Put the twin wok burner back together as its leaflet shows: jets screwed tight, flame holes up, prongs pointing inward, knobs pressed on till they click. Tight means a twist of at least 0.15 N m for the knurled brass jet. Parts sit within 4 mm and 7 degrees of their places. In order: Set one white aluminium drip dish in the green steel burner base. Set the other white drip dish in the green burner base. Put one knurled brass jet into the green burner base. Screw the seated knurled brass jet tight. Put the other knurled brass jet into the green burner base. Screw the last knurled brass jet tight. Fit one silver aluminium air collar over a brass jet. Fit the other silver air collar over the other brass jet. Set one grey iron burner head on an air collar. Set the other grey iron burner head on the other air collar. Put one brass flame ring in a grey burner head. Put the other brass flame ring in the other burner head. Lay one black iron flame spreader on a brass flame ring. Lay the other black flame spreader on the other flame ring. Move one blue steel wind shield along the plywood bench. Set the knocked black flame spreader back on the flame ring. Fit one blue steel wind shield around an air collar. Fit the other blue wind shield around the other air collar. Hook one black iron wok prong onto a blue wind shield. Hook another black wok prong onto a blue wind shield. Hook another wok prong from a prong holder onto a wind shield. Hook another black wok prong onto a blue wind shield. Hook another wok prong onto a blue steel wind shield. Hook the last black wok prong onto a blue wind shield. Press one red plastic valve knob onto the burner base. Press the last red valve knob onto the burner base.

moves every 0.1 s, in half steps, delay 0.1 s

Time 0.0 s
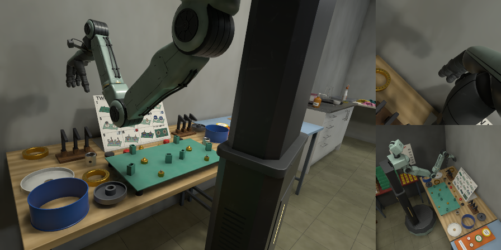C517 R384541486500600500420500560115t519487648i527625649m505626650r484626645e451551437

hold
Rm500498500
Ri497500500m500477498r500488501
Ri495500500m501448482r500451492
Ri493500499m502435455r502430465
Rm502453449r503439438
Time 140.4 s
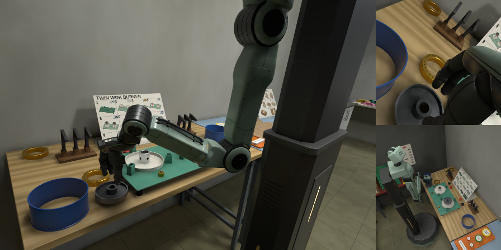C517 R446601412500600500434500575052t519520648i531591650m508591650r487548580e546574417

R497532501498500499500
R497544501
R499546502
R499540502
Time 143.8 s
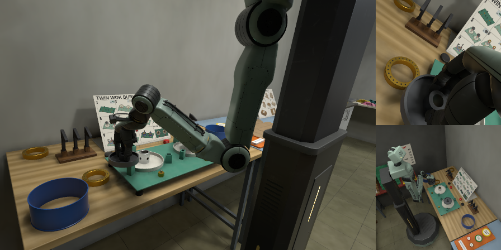C517 R452589432500600499443501582026t519532648i531578650m507577650r487550568e547574418

R534490598502520501500
R533494599503518499500
R532496597503518499500
R528494582502516501500
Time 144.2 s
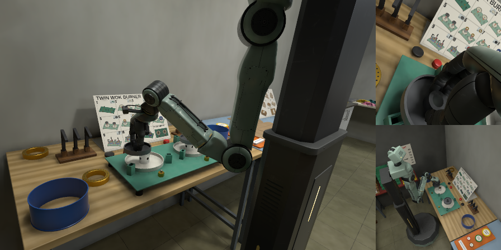C517 R460588454500600498456502590026t519532648i531578650m507577650r486552567e550574418

R522494564502514501500
R515494537
hold
hold
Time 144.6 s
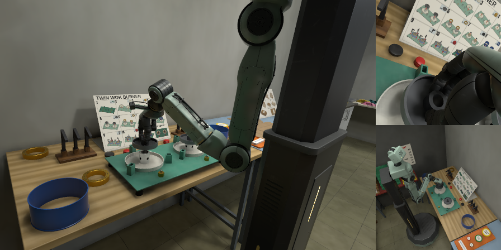C517 R464588466500600498463502593026t519532648i531578650m507577650r486552567e550574418

hold
R500510500503500499500
R500526500
R500532500
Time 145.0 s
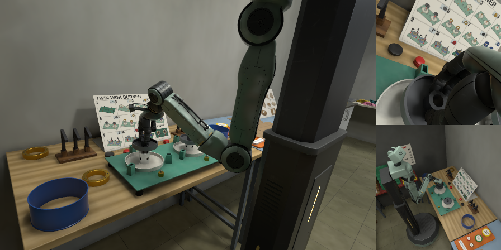C517 R464590466501600500463500593026t519532648i531578650m507577650r486552567e550574418

R498526499
R500512500
hold
hold
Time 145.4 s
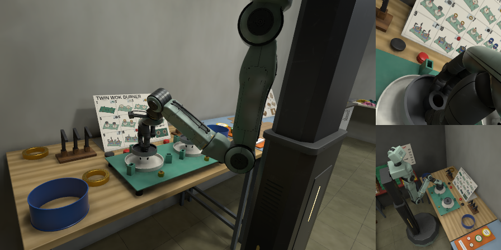C517 R463595466501600500463500593026t519532648i531578650m507577650r486552567e553574417

R501496498
R501500498t503520494i498489496m500491496
Rt501507499i499496499m500497499
Rt500499500i500501500m500501500
hold
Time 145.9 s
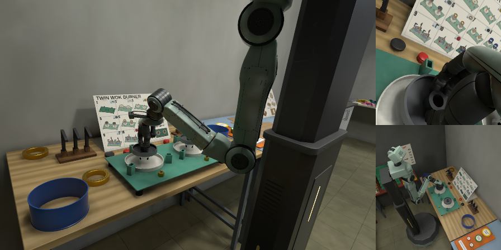C517 R463595466500600500463500593029t519531649i531579650m507578650r486552567e554574417

Ri500501500m500501500
Rt500500499i500501500
R500500500t500498500i500503500m500503500
Rt500494500i500507500m500507500r500498503
Rt500491500i499509499m501511499r501497507
Rt500494500i499506499m501507499r501497508
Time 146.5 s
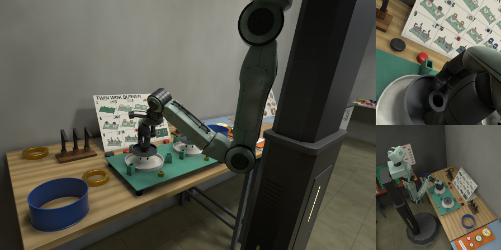C517 R463595466500600500463500593036t519528648i531583650m507582650r486552568e553574417

Rt500498500m501503500r501498508
Rr500499506
hold
hold
